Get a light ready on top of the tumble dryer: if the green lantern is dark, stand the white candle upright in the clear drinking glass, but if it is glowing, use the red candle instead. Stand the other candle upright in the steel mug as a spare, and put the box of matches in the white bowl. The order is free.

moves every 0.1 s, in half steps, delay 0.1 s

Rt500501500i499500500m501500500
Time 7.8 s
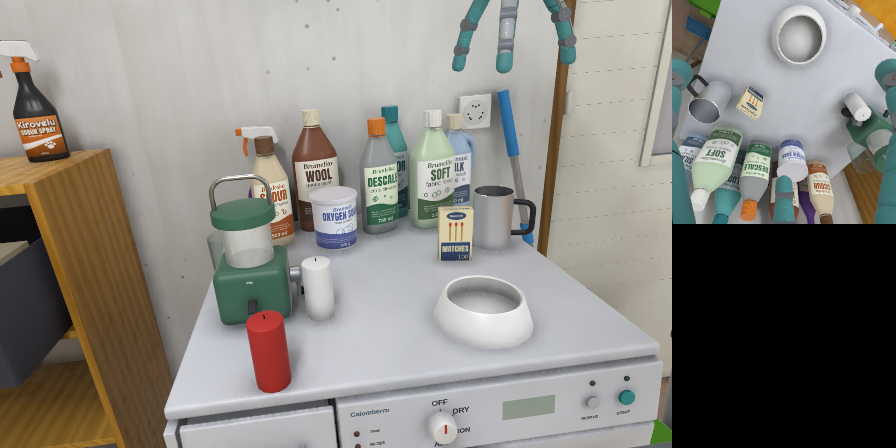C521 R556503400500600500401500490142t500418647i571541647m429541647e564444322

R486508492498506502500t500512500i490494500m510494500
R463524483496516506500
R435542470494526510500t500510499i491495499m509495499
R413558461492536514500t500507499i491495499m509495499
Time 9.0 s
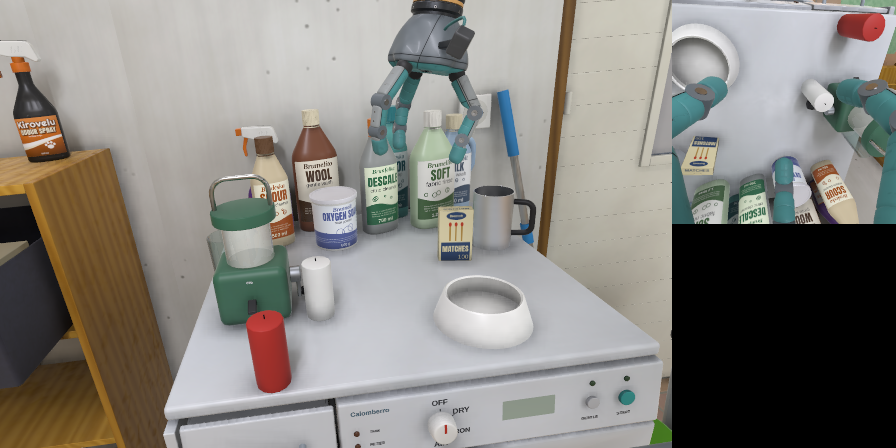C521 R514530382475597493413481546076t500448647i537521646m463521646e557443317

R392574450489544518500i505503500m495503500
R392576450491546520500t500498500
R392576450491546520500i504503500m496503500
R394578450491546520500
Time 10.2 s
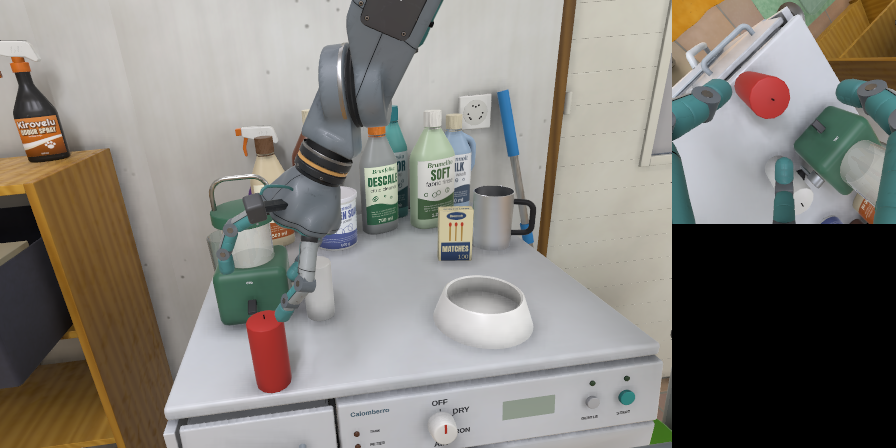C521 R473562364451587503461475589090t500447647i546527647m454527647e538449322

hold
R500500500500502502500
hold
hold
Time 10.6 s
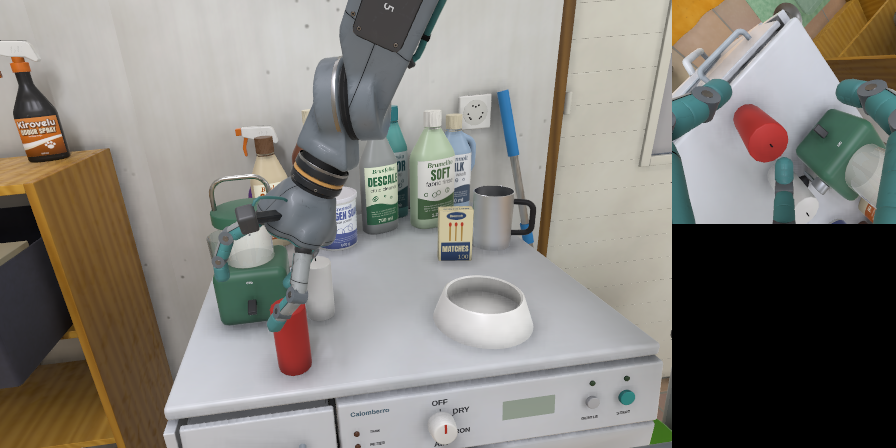C521 R472563363450587504463475590090t500447647i546527647m454527647e537449322

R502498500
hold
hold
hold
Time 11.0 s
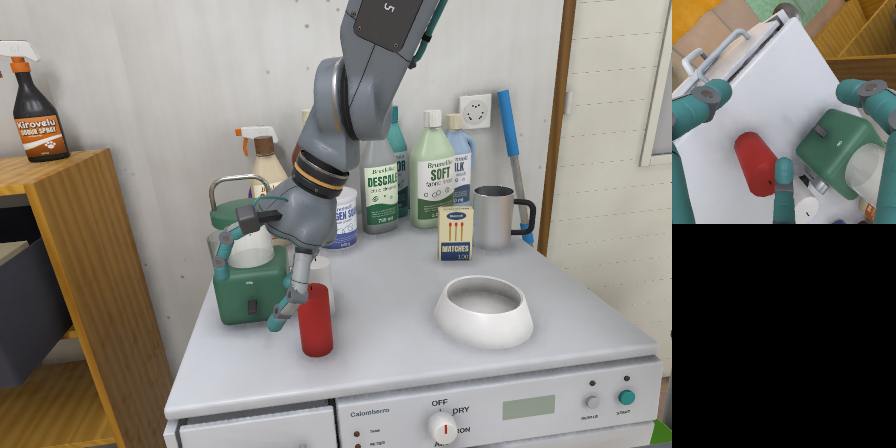C521 R472563363450587504463475590090t500447647i546527647m454527647e537449322

R521488521500506500500
R542478545500514500500
R560476566500522500500
R566486572500526500500
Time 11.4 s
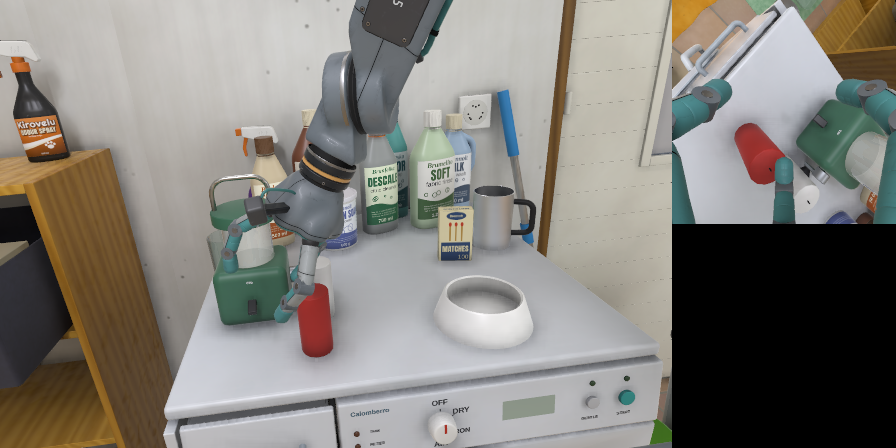C521 R477561369450587506468475592090t500447647i546527647m454527647e540448322

R556504560500524500500
R541518543500518500500
R523518523
R512512512
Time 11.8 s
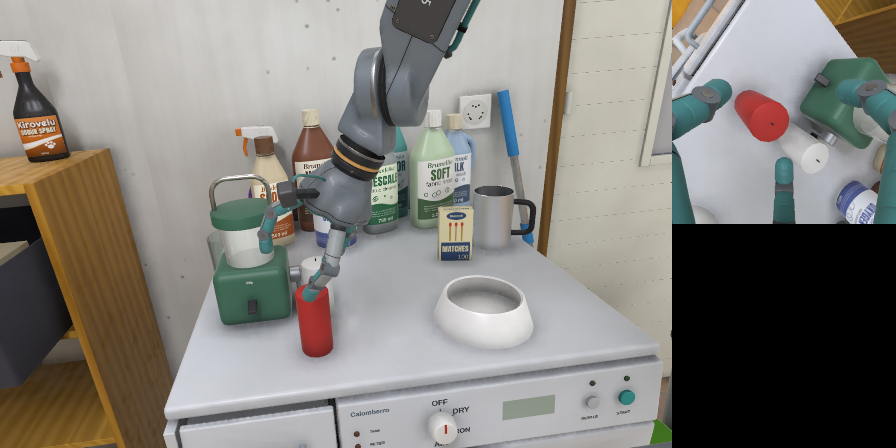C521 R484562377451587511479475595090t500447647i546527647m454527647e543449326

hold
hold
hold
hold
hold
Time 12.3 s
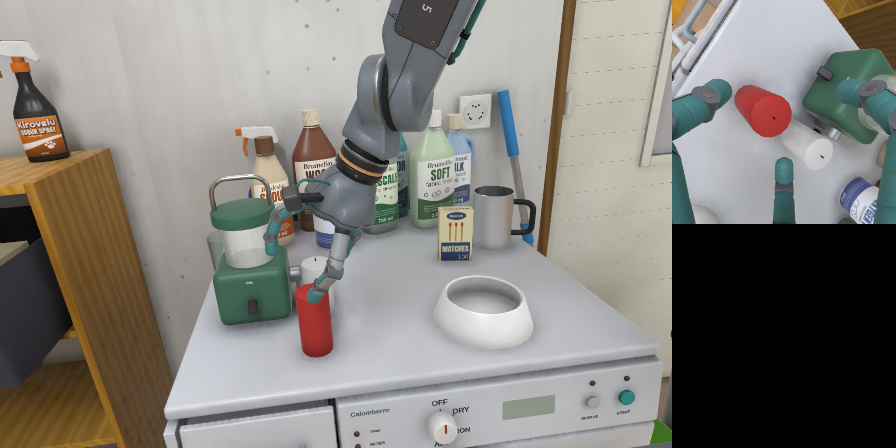C521 R484563377452587512479475595090t500447647i546527647m454527647e543449326

hold
R502496498
hold
hold
hold
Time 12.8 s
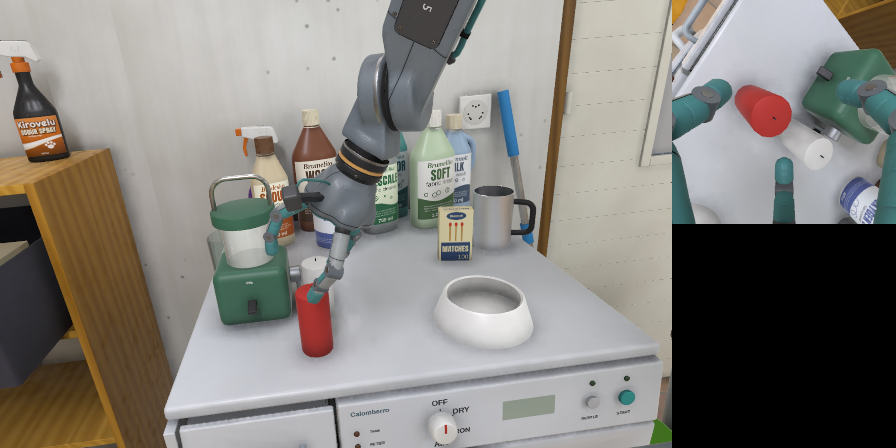C521 R484563377452587512479475595090t500447647i546527647m454527647e543449326

hold
R494522514t500512500i490494500m510494500
R487544524
R481556527t500512500i490494500m510494500
R481548519t500512500i490494500m510494500
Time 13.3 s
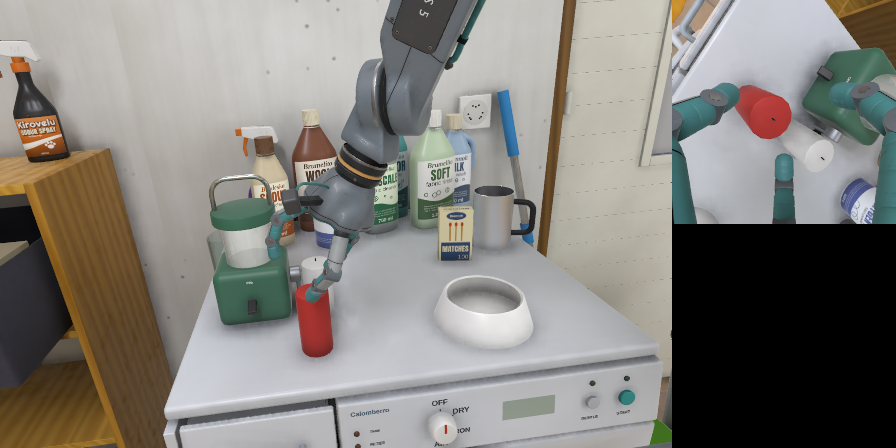C521 R483567379452587512479475595070t500457647i538522647m462522647e540452331

R486530508t500513500i490494500m510494500
Rt500513500i489494500m511494500
Rt500503499i498499499m503498499
Rt500507497i493496497m509491496
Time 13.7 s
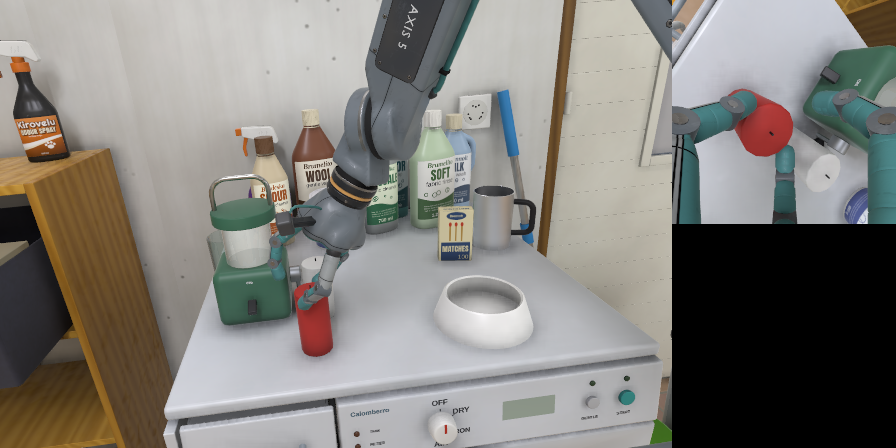C521 R481571381452587512479475595049t500469648i526515647m470520648e537455333

Rt500512494i488493494m516486492
Rt500515494i485491493m518485492
Rt500517494i488493495m518483492
R502494500500502500500i494496498
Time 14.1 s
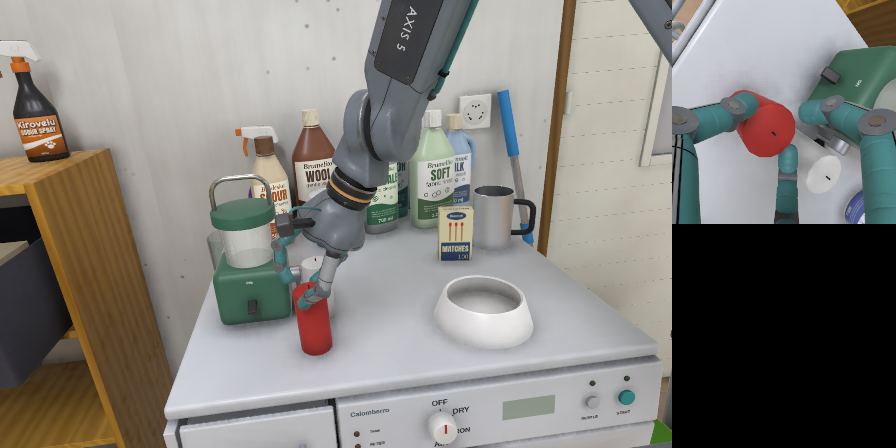C521 R481572381452587512479475595036t500469646i512507640m474521646e537455334

R508478504500508500500i498499500m515480493
R516458507500516500500
R537436521500526500500m514479493
R557424532502536500500
